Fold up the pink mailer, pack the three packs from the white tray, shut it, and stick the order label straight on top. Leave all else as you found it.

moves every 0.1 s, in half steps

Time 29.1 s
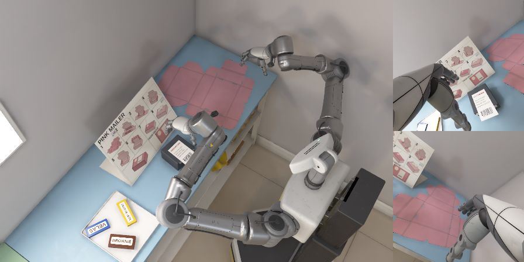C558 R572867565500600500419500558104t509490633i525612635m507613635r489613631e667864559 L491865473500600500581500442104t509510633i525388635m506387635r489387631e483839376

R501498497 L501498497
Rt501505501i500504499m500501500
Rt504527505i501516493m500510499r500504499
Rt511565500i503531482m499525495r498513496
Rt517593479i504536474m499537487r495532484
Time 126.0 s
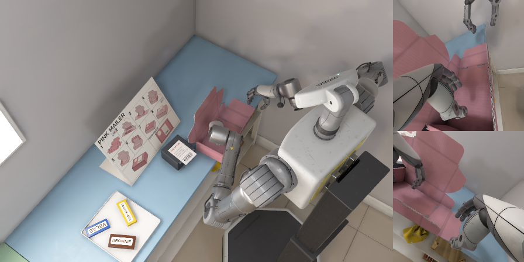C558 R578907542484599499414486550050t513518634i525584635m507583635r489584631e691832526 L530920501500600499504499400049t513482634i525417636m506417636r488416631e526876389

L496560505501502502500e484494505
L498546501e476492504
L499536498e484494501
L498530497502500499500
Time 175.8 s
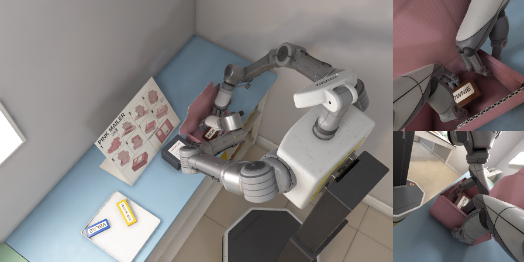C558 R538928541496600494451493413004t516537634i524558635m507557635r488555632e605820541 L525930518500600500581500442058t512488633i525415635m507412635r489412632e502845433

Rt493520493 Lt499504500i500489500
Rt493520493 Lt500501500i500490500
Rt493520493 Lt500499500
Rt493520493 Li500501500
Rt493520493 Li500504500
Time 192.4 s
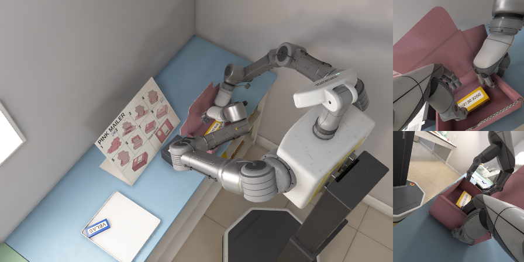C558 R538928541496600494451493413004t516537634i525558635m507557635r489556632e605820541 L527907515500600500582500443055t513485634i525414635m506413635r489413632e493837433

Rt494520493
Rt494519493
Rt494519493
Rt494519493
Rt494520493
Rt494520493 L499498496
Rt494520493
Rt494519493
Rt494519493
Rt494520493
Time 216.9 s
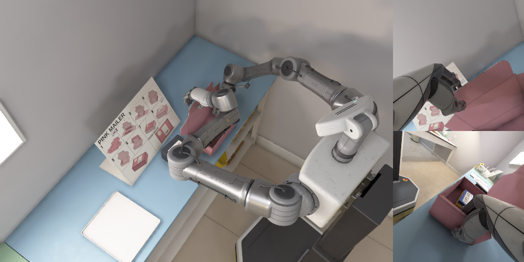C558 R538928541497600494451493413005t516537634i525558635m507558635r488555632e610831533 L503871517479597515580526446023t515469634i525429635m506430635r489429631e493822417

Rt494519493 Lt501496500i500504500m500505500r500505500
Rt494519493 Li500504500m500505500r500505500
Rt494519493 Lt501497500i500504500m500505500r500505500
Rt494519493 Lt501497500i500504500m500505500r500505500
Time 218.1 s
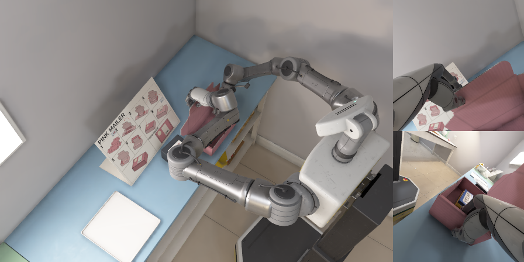C558 R538928541497600494451493413005t516537634i525558635m507558635r489555632e610831533 L503870517479597515580526446002t517461634i525444635m506443635r489443632e493822417

Rt494519493 Lt502482494i499506497m500506498
Rt494519493 Lt502479492i498508496m500506497r500503498
Rt494519493 Lt502481493r500505498
Rt494519493 Lt502481493m499507497
Rt494519493 Lt502482493i499508497r500504498
Rt494519493 Lt502481493m499507497r500504498
Rt494519493 Lt501481493
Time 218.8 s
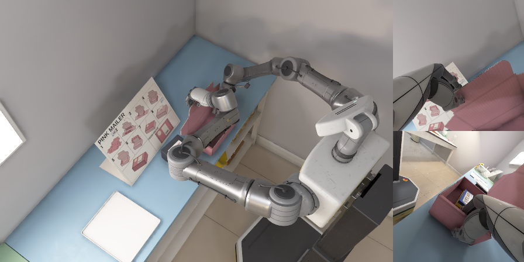C558 R538928541497600494451493413005t516537634i525558635m507558635r489555632e610831533 L503871517479597515580526445000t517459634i524444634m506444636r489443632e493822417

Rt494519493 L501498497500500500500t501481493
Rt494519493 Lt501481493i499507497
Rt494519493 L502498496503500505500t501481493
Rt494519493 L507500493511500517500t501481493
Rt494519493 L514502488519500526500t501481493
Rt494519493 L519504485522498531500t501481493m500507496
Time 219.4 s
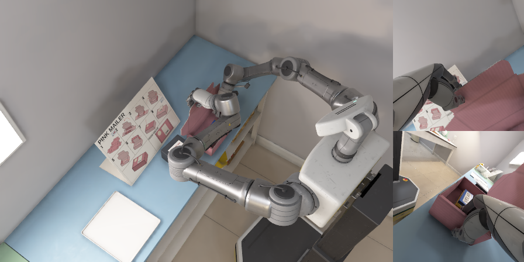C558 R538928541497600494451493413005t516537634i525558635m507558635r489555632e610831533 L504871517469593521576537447000t517459634i525444634m506444636r489443632e493824416

Rt494519493 L521508484524498532500t501481493e512524507
Rt494519493 L521512484522500534500t501482493e515528509
Rt494519493 L521516484521500532500t501482493e518534510
Rt494519493 L519520485521498529500t501482494m499508496e519534511
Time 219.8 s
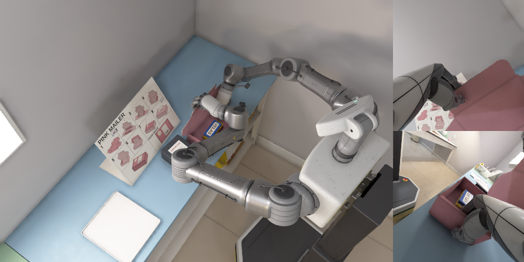C558 R538928541497600494451493413005t516537634i525558635m507557635r489555632e610831533 L508871514450579535565561455000t517458634i525443635m507444636r489442632e496830417

Rt494519493 L516526485521498529500t501483494
Rt494519493 L513532487520500530500t500484494i498510496
Rt494519493 L510536489520500530500t500485494m499510495r500507497
Rt494519493 L505540492519498528500t501484494i498510496m499509496r500506498
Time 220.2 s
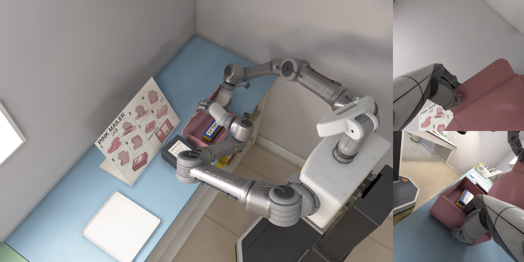C558 R538928541497600494451493413005t516537634i525558635m507557635r489555632e610831533 L511874513435560546550580466000t518455633i525441635m507442636r489440633e500836420

Rt494519493 L501544494519498526500t501485494
Rt494519493 L498546497518500524500t501486495
Rt494519493 L496542498518500524500t501485494e534558497
Rt494519493 L494538499516498525500t501484493r500504498e538566492
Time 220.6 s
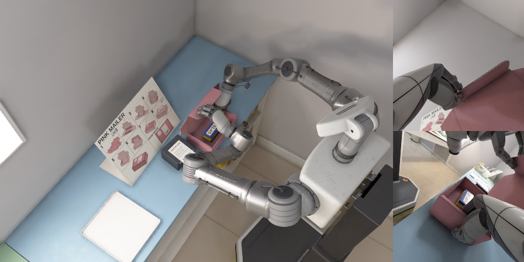C558 R538928541497600493451493413005t516537634i525558635m507557635r489555632e610831533 L511880513425540552533592477000t517456633i525442635m506441637r489442632e506845421

Rt494519493 L496536498515500523500t502483493m500509496e537562490
Rt494519493 L494528499512500518500t502482493e529546493
Rt494519493 L494522499507500510500t502482493i498510496m499510495r500503499e520532494
Rt494519493 Lt502482493m499511495r500503499
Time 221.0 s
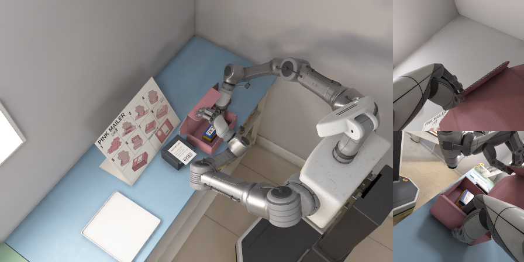C558 R538928541497600494451493413005t516537634i525558635m507557635r489555632e610831533 L510883513420523555519597486000t518456633i525440635m507439637r489441632e511855420

Rt494519493 Lt502483493m499512495
Rt494519493 Lt502483493
Rt494519493 Lt502483493i497512496
Rt496512496i499494497m500498499r500497498 Lt501489496i498508498m499508497r500503499
R501496497500506500500t499503499i500498499m500499500r500499500 Lt500497499i500502499m500502499r500501500
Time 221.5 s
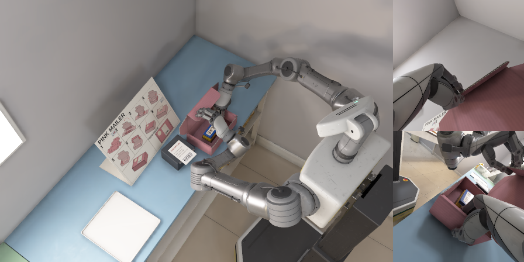C558 R538928541497600494451493413005t516536634i525558635m507557635r489555632e610831533 L510884513420523555519597487001t517456633i525439636m507439638r488440633e512855420

R499494496500510500500t500499500i500501500m500501500r500501500 L498506497t500501500i501500500m500500499r500499500e505514490
R499494496501510502500e514502507 Li500500499m500500499e505518485
R499494496501510502500m500501500r500501500 L499500496t500501500i500500499m500500499r500500499
R502494496500510500500t500500499i500502500m500502500r500501500 L501498497t500501500m500500499r500500499e503512491
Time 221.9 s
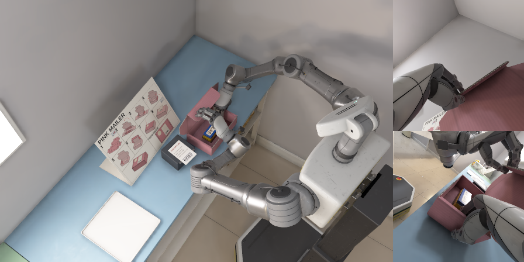C558 R537928541496600494444493417009t516534635i525559635m507559636r489557633e613830535 L510884513420524555520597486005t517458633i526437636m507436637r488438633e512857418

R502486496500512500500t500498499i500504500m500504500r500504499 L506496491t499504500i500498500m500497500r500497499e504516483
R507464496499520498500t499494500i500509501m500510500r500507500 L522490476496500493500t499508500i499494499m500492499r500495498e502526470
R511442495496526498500t499492500i500510501m500512500r500511499 L537480462494500487500t498512500i500490499m499489498r500487499e498534456
R512428497494528499500t499495500i500508500r500510499 L541476449494502483500t499509501i499491499r501490499e498542442
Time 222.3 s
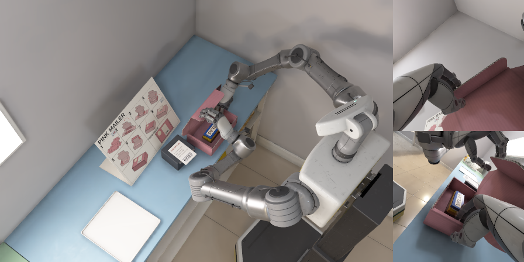C558 R539920540496600493433493426026t515527634i525569636m507570635r489567632e619821540 L516882508422531554526595483023t516467634i526428635m507427635r488428631e512862412

R514428496494530499500t500499500i500504500r500508499 L531478444496504479500i499493500m499498500r501491499e498542432
R514430500492532498500t500503500 L504486445499506472500i498497500m500502501r500499500e490532426
R518434505486532497500m499500500 L481496448501508468500i499502500m500504500r500503500e477516424
R523444514482530498500 L467502450501510466500i500504500m500504499e468502425
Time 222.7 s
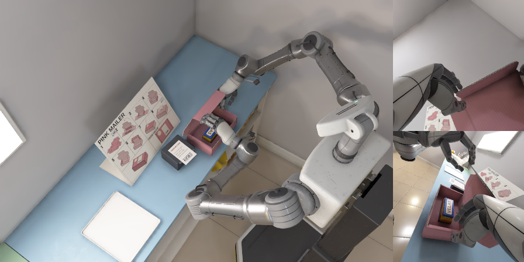C558 R542905541496599487418489444026t515529634i525572636m507572635r489573631e629809545 L516880498433547557544587479028t515470634i524425635m507426636r489426631e509868397

R525452520478530500500 L466502451503510465500m500504499r500503500e465492428
R526458521477530501500 L467502450503508465500i501503500e466488426
R529458522477530501500 L470500450501508466500m500500499e468484425
R529458522477530498500 L470500450501510466500m500499500e470480424
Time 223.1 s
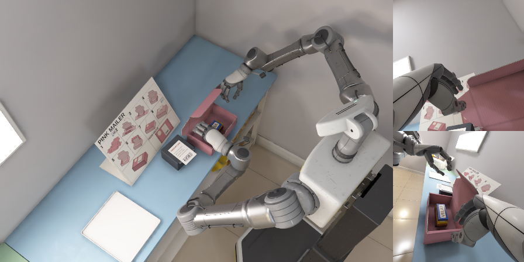C558 R547897546491596473408482466026t515529634i525572636m506572635r489573631e640805548 L510881488451562562563574476025t515470634i525429635m507429635r489428631e502866381

R528458520477530498500 L467502450504510466500e469476423
R525458520477530501500 L466502451504508466500e470470421
R528460520477530501500 L466502455501508466500e474466427
R528460520478530500500 L468500469500510464500e475460435
